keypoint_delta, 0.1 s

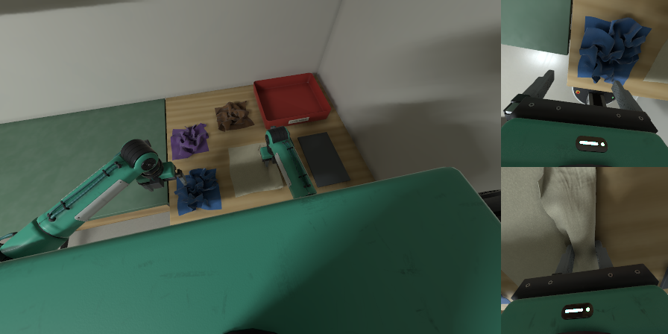R 101 815 444, 0 100 0, 98 0 21, 38. L -302 672 275, -1 100 0, 98 1 21, 110. Base. Head -12 62. Camera 832, 0 89 46, 100 0 0

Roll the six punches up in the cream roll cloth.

R501502500508501501493500498 L500500500 B500500500
